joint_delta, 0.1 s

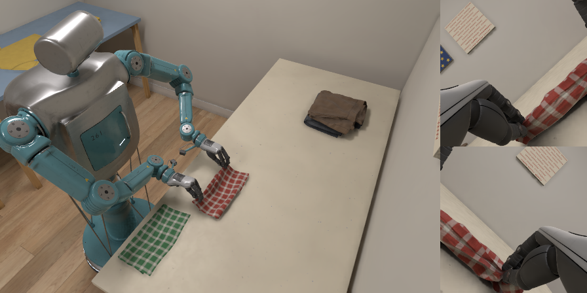R joints 58 -2 -108 82 -23 -92 109, 489 69 823, 63 -1 -78, 78 0 63, 0, tips 12 39 125, 22 49 125, 5 51 125. L joints 22 57 -63 111 -49 -51 108, 489 271 822, 62 -1 -78, -78 0 -62, 0, tips 16 -36 125, 22 -50 126, 7 -49 125. Torso joints 311. Base. Camera 927 -537 1852, -35 61 -71, 87 50 0

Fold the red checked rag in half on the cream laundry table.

R456497500477430494509501t507534484i496480489m501489494 L467488497477409483557500t503466483i496523488m498510494 B500500500
